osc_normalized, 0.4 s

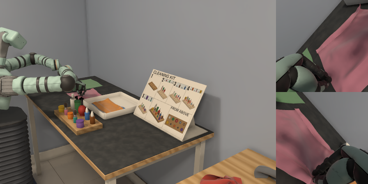R 576 -129 851, 0 0 -100, 100 -1 0, 0, tips 11 32 104, 19 38 104, 3 41 105. L 583 66 852, 0 0 -100, -100 1 0, 0, tips 11 -38 102, 20 -41 105, 2 -43 105. Base. Camera -134 -1801 1461, 55 77 -32, 82 -58 0

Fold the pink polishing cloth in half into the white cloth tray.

[0.000, 0.000, 0.000, 0.000, 0.000, 0.000, 1.00, 0.000, 0.000, 0.000, 0.000, 0.000, 0.000, 0.000, 0.000, 0.000, -0.009, -0.037, -0.041, 0.000, 0.000, 0.000, 0.01, -0.001, 0.131, 0.006, 0.001, -0.131, 0.005, 0.003, -0.124, -0.001, 0.000, 0.000, 0.000]
